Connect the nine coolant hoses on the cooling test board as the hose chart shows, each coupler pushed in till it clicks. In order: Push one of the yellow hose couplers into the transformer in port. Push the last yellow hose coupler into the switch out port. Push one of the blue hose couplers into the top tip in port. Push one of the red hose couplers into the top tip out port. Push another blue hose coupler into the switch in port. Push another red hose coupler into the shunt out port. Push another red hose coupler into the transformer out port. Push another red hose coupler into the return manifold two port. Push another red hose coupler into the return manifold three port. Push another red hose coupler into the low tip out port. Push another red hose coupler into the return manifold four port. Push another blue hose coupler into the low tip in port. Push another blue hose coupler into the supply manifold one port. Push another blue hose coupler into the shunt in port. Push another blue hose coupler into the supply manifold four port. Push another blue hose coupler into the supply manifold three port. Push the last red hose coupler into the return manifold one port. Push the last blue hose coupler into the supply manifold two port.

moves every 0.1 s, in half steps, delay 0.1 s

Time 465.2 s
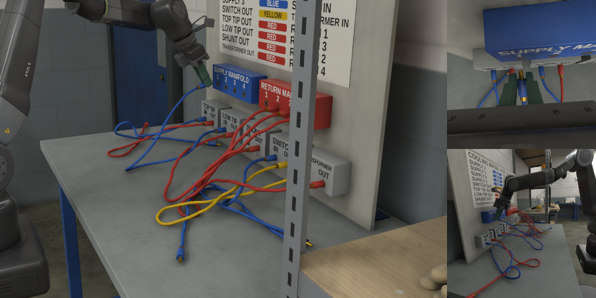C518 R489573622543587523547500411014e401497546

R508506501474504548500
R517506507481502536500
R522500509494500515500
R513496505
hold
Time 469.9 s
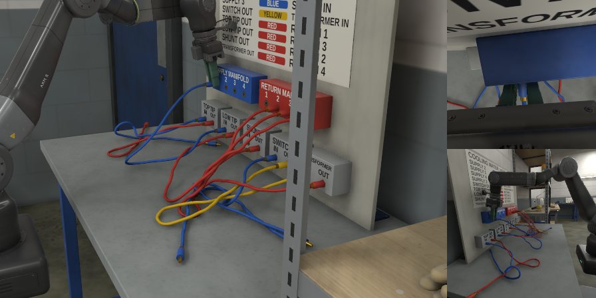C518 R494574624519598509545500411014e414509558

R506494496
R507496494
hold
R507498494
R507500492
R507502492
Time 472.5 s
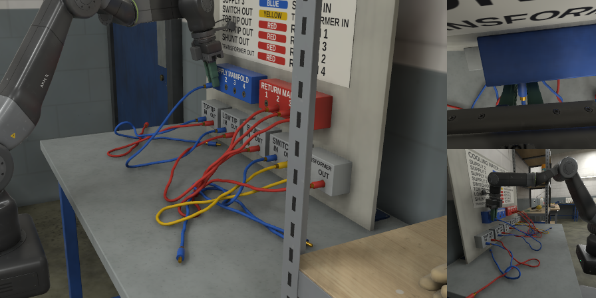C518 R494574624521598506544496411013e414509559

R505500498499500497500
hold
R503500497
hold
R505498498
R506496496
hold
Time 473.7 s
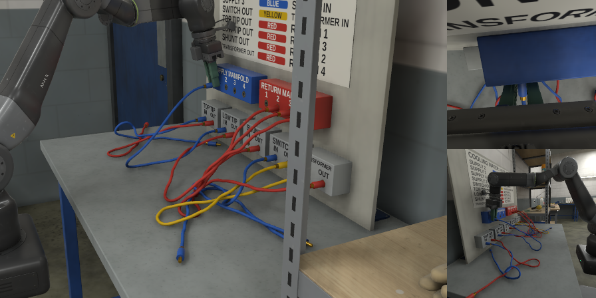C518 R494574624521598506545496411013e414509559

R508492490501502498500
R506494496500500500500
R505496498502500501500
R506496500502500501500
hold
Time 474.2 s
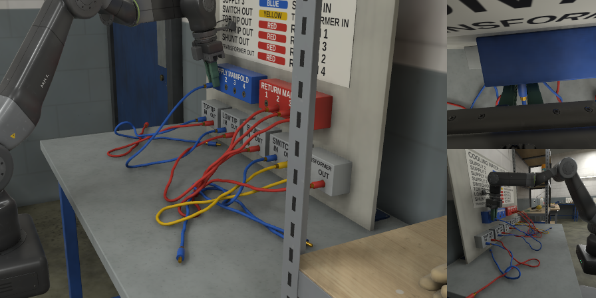C518 R494574624518598507546498411013e415509558

R508498501502500501500
R508498501502500501500
R506498500500500500500
R506498500500500500500
R504498500499500502500
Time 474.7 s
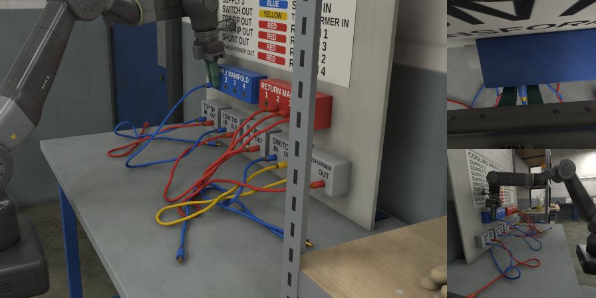C518 R494574624516599506546498411013e416511559

hold
R506498500500500500500
R506498500499500502500
hold
R506500502500500500500
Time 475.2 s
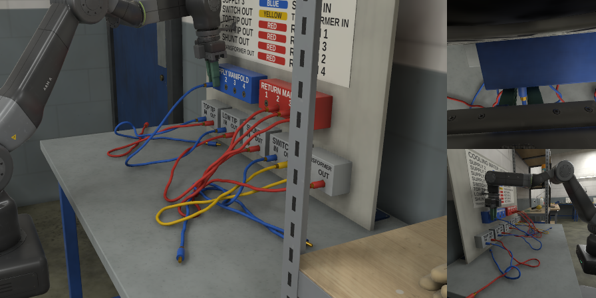C518 R494574624512599505546499411013e417512561

R506498502500500500500
R504498501502500501500
R504500501502500501500
R504500501499500502500
hold
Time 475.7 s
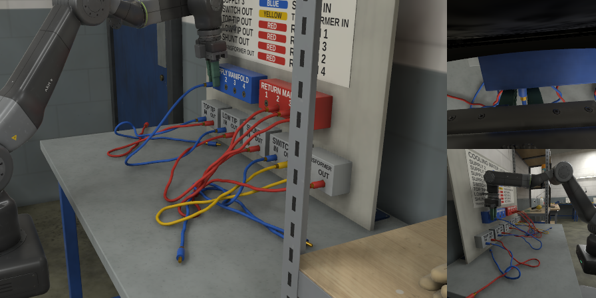C518 R494574624510599504546499411013e418513561

R504500500
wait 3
R503500499
hold
hold
R504500500
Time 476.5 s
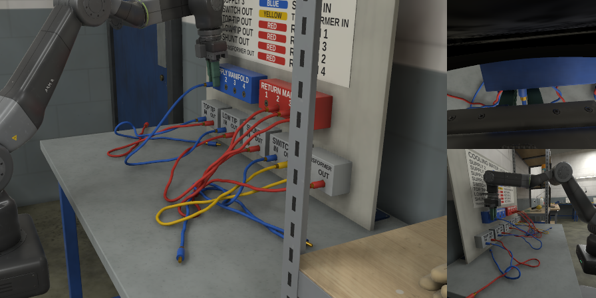C518 R494574624509599504546499411013e419514562

hold
R502500501
hold
R504498500
hold
R503498499
R503498497
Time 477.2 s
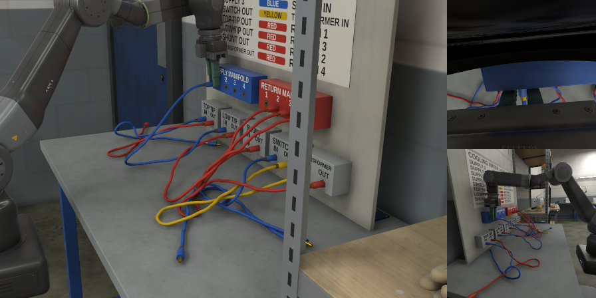C518 R494574624509600503546499411013e419514562

R506500496
R505500498
R503502497
hold
R504504500
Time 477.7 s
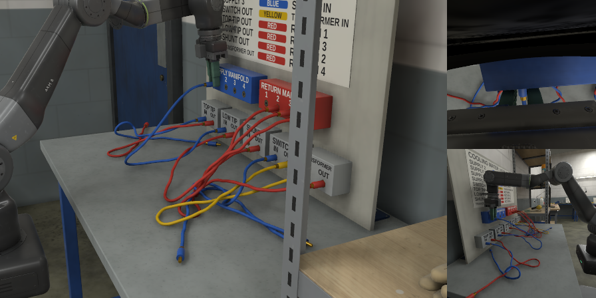C518 R494574624509599504546499411013e419514562

hold
R502504501
hold
R501502503
hold
R502502505
R501500503
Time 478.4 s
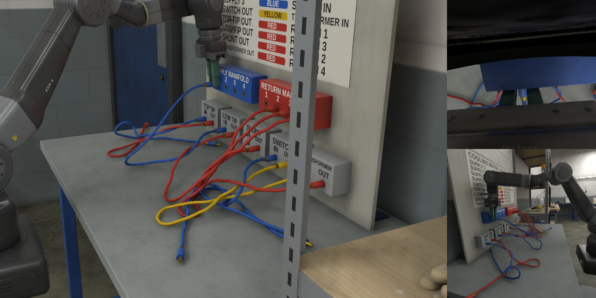C518 R494574624510599503546499411013e419514562

R501498503
R501496503
hold
R502494501
hold
R504494500
R503492497
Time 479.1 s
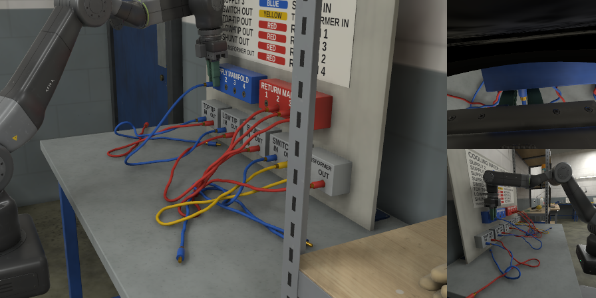C518 R494574624509600503546499411013e419514562

hold
R506494496
R507496494
hold
R505496493
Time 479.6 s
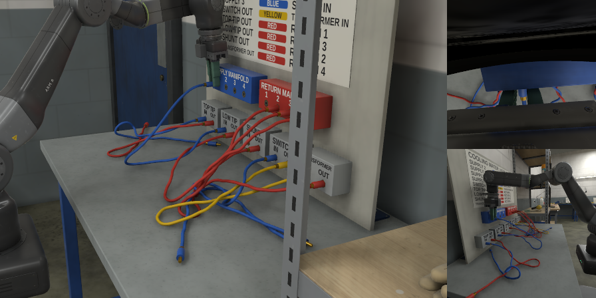C518 R494574624509600504547499412013e419514562

R507498494
R507502492
R507502494
hold
R506506496
hold
R505508498
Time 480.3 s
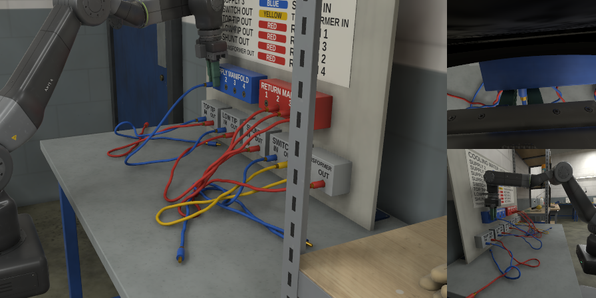C518 R494574624509599504547500412013e419513561

R504506500
R504504501
R501498498500500500500
hold
hold
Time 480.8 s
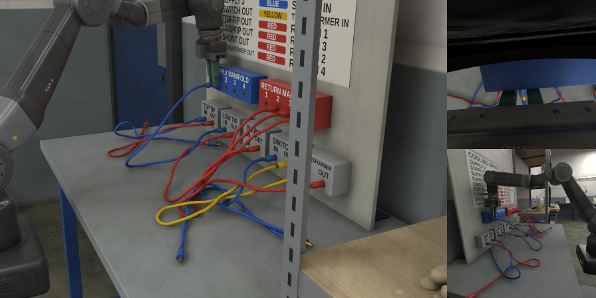C518 R494574624509600504547499412013e419514562

hold
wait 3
R483500489
R467500480
R474496485
hold
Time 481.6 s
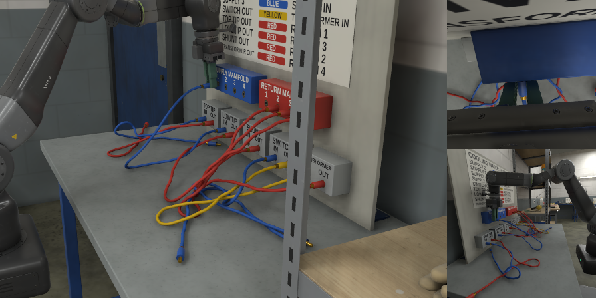C518 R491574623509599504547499412013e416510559

R499500497
hold
hold
R508496501498502506500
R515498506496504511500
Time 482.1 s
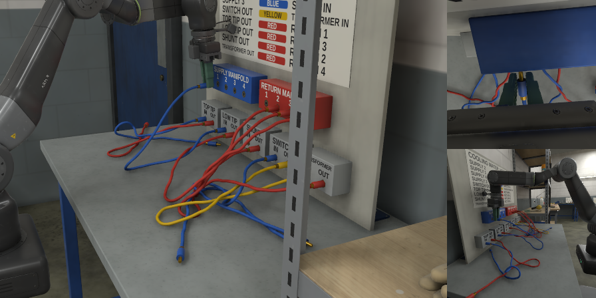C518 R489574622509599504547499412013e415509558

R517500507497504507500
R513498505499502502500
R506496502
hold
hold
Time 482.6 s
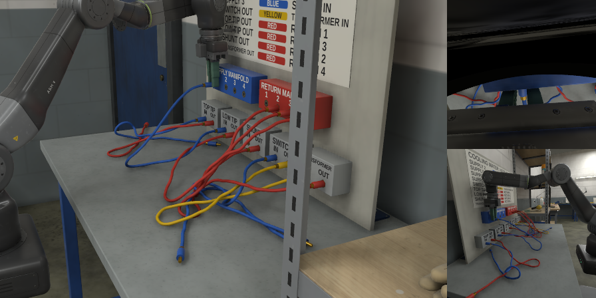C518 R493574624505600502545499410013e420515563

hold
hold
hold
R501498498
hold
R503498499
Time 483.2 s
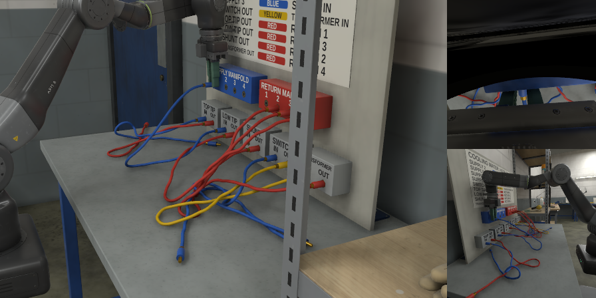C518 R493574624505600502545499410013e420516563

R503498499
R503498499
hold
R503500499
hold
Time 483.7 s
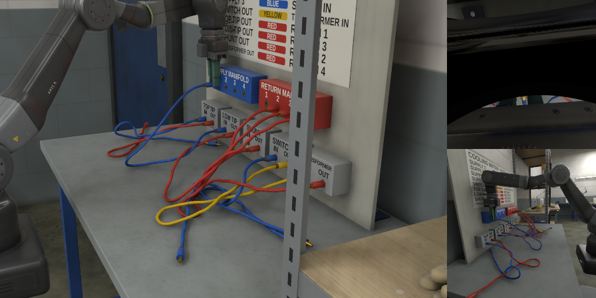C518 R494574624504600502545499410013e421516563

hold
R503500499
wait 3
R502500501
R502498501
R504498500
hold
R503498497
hold
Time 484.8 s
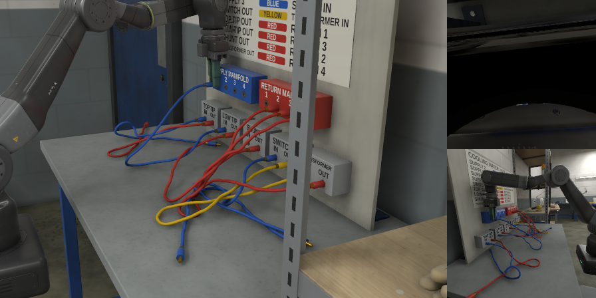C518 R494574624504600501545499411013e421517564

R504500495
R505500498
R505502498
R503502497
R503504499
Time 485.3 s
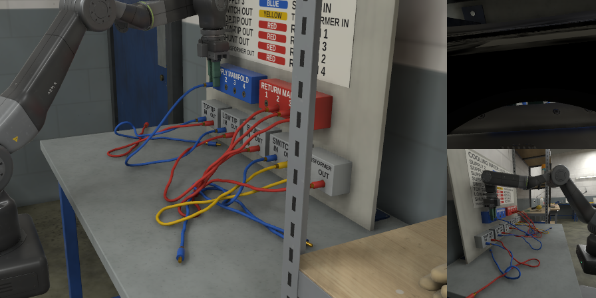C518 R494574624504600502545500411013e421517564

hold
R504504501
R501504503
R501502503
hold
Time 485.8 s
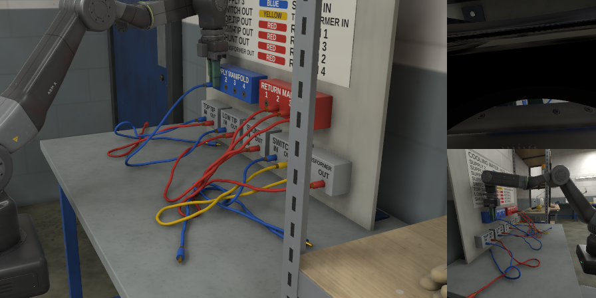C518 R494574624504600501545499410013e421517564

R503500503
R500498504
R501498503
R501496503
R502494501
hold
R503494499
R503492497
hold
R504494495
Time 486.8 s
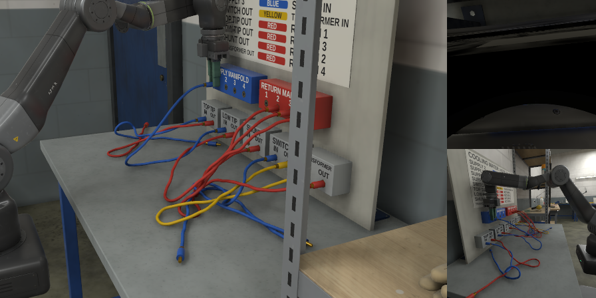C518 R494574624504600501545499411013e421517564

R505494493
R507496494
hold
R506498491
R507500492
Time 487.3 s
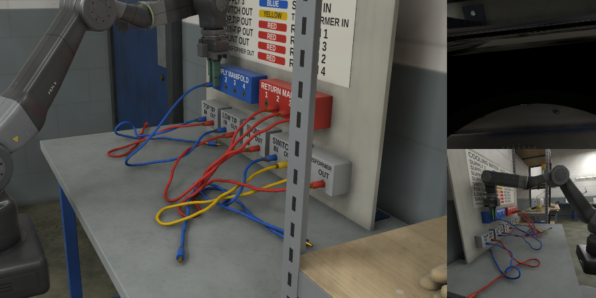C518 R494574624504600502545500411013e421517563

R507502492
R507504494
hold
R507506494
R506508496
R505508498500502500500
R504504501502502501500
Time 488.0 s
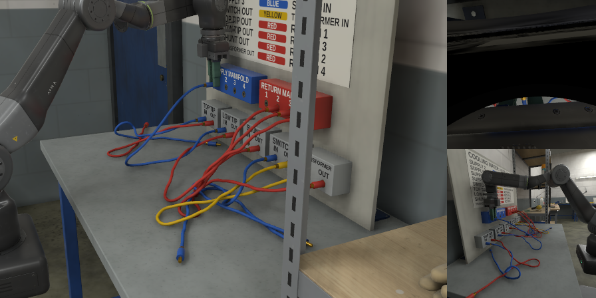C518 R494574624504600502545500411014e421516563

R504500501504500501500
R503498503504500501500
R503496503504502500500
hold
R502494501501500498500
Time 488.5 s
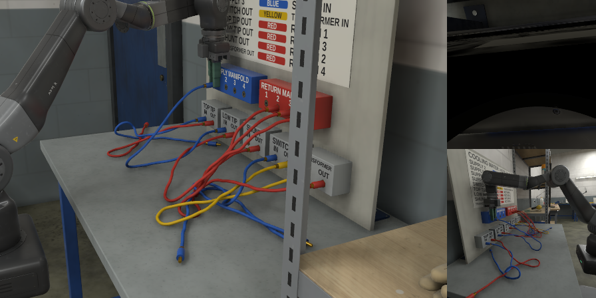C518 R494574624502600504545502411013e421517563

R502496501
R501496503
R500494504
hold
R500492506
R499490508
R497490507
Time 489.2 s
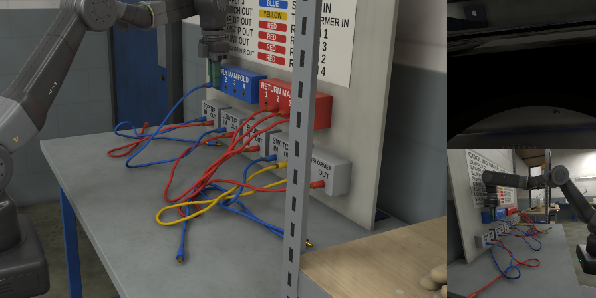C518 R494574624503600503545501411013e421517563

hold
R501492503501500498500
R502494501500500500500
R502494501500500500500
R504494501
R506496500500500500500
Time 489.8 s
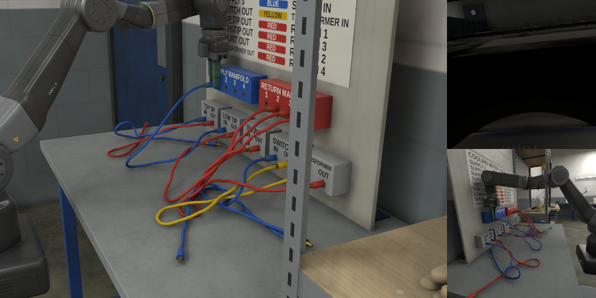C518 R494574624502600502545501411013e422517564

R504494501
R502492501
R497488501
R498486499
R500484500
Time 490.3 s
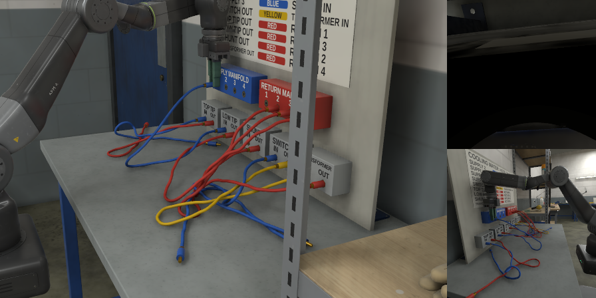C518 R494574624502600501545500411013e422518564

R500482500
R503480499
hold
R503486497
R504488495
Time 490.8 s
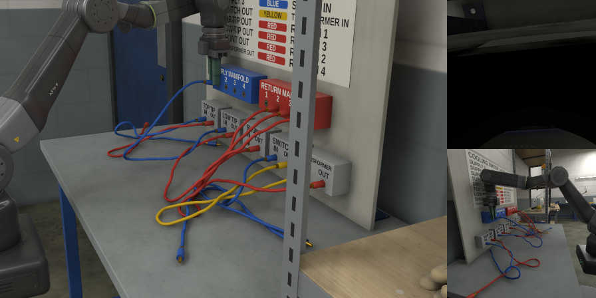C518 R494573624501600501545500411014e422518564

R505488493
R507490492
R508490490
R509492488
R510494487
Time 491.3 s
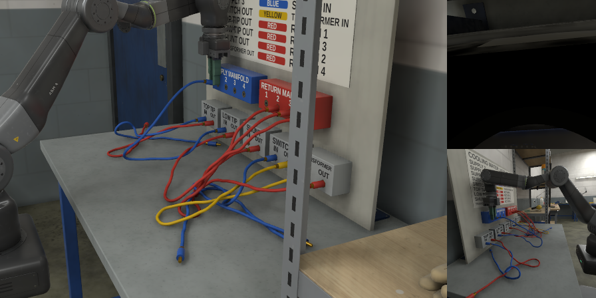C518 R494573624501600502546501411013e422517564

R509496488501502498500
R507496494503502499500
R505498498506502500500
R504498500
R502498501
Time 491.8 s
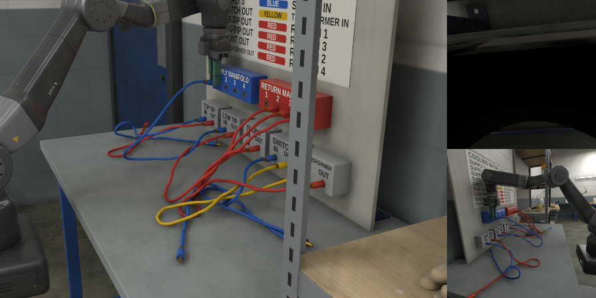C518 R494573624500600505546505411013e422517562

R501498503
R501498503
R503498503
hold
R502498501
R502500501
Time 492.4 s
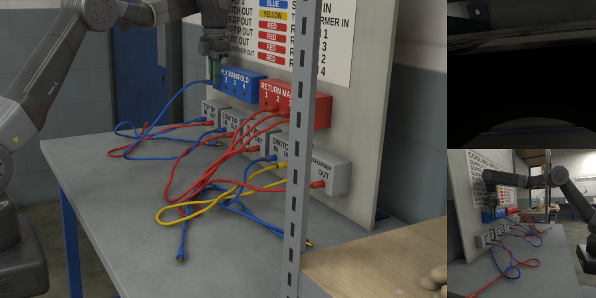C518 R494573624500600505545505411013e422517563

R502502501
hold
R502504501
R503508499
R502510501
R502510501
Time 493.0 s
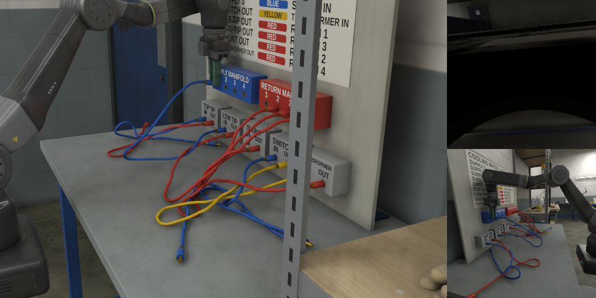C518 R494573624501600506545505411014e422516562

R502508501
hold
R502502501
hold
R501500503
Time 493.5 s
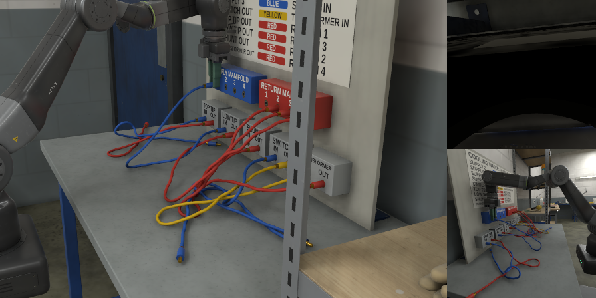C518 R494574624500600505545505411013e422517563

hold
R500502504
R500500506
R499500508
R496500509
R496498511
R495498513
R497498512502500501500
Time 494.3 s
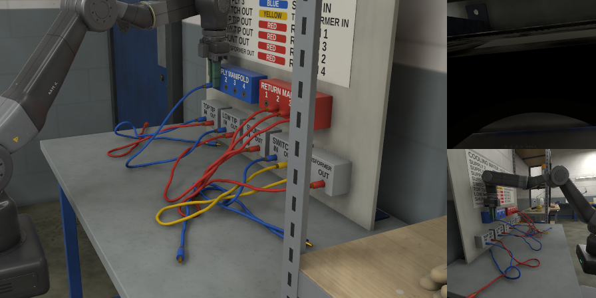C518 R494574625501600505545504411013e422517563

R500498506498500499500
R501498503497500497500
R503498499497500497500
R503498497499500497500
R504498495499500497500
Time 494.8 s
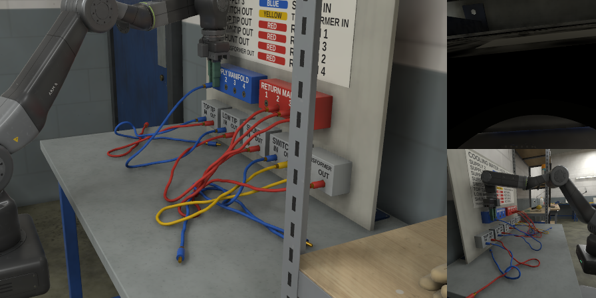C518 R494574625502600502545501411013e422517564

R505498493
hold
R504496495
R504496495500502500500
R503496497
R503494497
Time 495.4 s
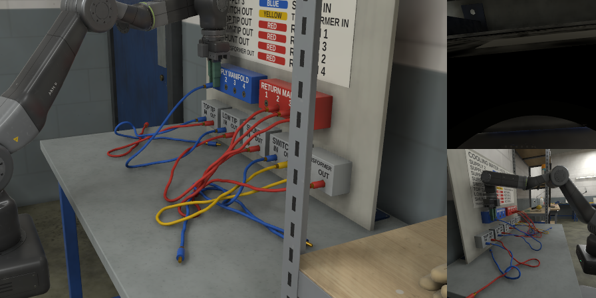C518 R494574624502600501546500411013e422517564

hold
R503492499
R504490500
R502488501
hold
R502486501
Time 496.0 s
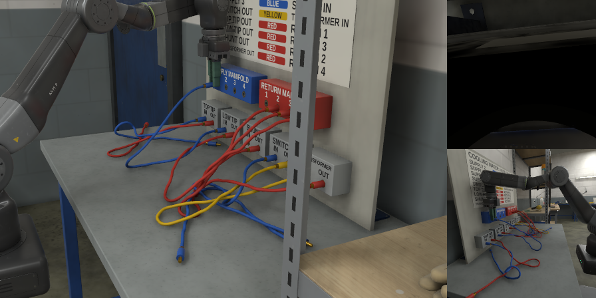C518 R494574624502600500545499411013e422518564

R502484501
R501482503
R502482501
R502486501
R503492499501500496500
R503496497500500496500
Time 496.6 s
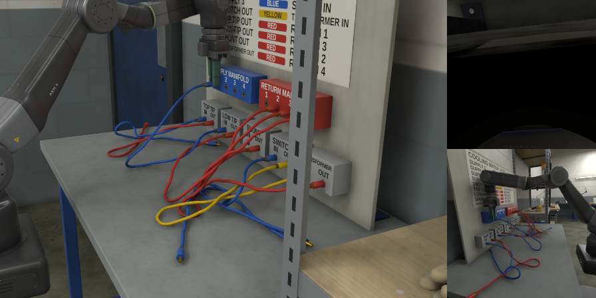C518 R494574624502600500545499411013e422518564

R503498497499500497500
R503500497
R503502497
hold
R503500497500502500500
